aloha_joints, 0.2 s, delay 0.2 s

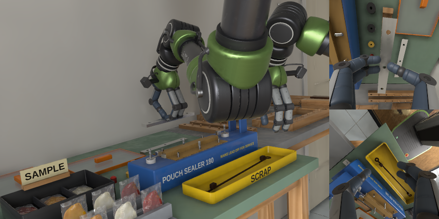R joints -30 -21 140 -34 -96 -130, 333 -146 102, 0 0 -100, -87 50 0, 58, tips 0 -39 146, 12 37 147, -12 36 147. L joints -31 22 92 -21 -76 -151, 596 -40 105, 5 0 -100, 100 0 5, 12, tips 0 15 128, 12 -15 131, -12 -15 131. Torso joints 608. Base. Camera -113 570 292, 75 -64 -17, -66 -75 -9
[-0.541, 0.387, 1.597, -0.367, -1.326, -2.637, 0.10, 0.000, 0.015, 0.128, 0.012, -0.015, 0.131, -0.012, -0.015, 0.131, -0.529, -0.361, 2.445, -0.596, -1.667, -2.277, 0.46, 0.000, -0.039, 0.146, 0.012, 0.037, 0.147, -0.012, 0.036, 0.147, 0.608, 0.000, 0.000, 0.000]

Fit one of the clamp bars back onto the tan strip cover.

[-0.607, 0.086, 2.007, -0.398, -1.456, -2.612, 0.00, 0.000, 0.000, 0.118, 0.012, -0.003, 0.124, -0.012, -0.003, 0.124, -0.530, -0.360, 2.444, -0.597, -1.667, -2.277, 0.29, 0.000, -0.027, 0.145, 0.012, 0.026, 0.146, -0.012, 0.025, 0.146, 0.608, 0.000, 0.000, 0.000]
